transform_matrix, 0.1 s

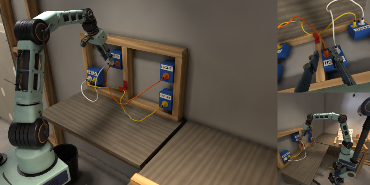R 617 223 339, 48 4 -88, -8 100 0, 35. Camera -233 -777 776, 66 60 -45, 66 -75 -1
matrix: -0.874 -0.079 0.480 0.617 -0.067 0.997 0.042 0.223 -0.482 0.005 -0.876 0.339; gripper: 0.035

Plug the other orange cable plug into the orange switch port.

matrix: -0.877 -0.079 0.475 0.581 -0.067 0.997 0.040 0.220 -0.476 0.003 -0.879 0.351
